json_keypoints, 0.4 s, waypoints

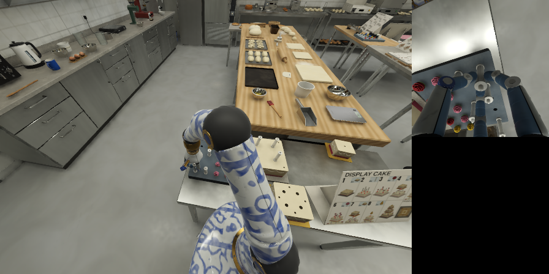R 388 297 99, -1 0 -100, 74 67 0, 17, tips 0 -15 147, 14 8 147, -15 9 147. Base. Camera 16 165 800, 64 12 -76, 18 -98 0
{"arm": {"points": [388.6, 297.3, 219.4, 374.2, 285.2, 99.4, 401.4, 309.7, 99.3], "thumb": [0.0, -15.3, 146.9], "index": [14.2, 8.0, 147.2], "middle": [-15.1, 8.8, 146.5]}, "base": [0.0, 0.0, 0.000]}

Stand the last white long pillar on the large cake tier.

{"arm": {"points": [388.6, 297.7, 220.8, 380.4, 291.1, 100.8, 395.3, 304.5, 100.7], "thumb": [0.0, -2.8, 141.3], "index": [-1.9, -0.6, 138.7], "middle": [0.0, 0.3, 138.9]}, "base": [0.3, 0.4, 0.000]}
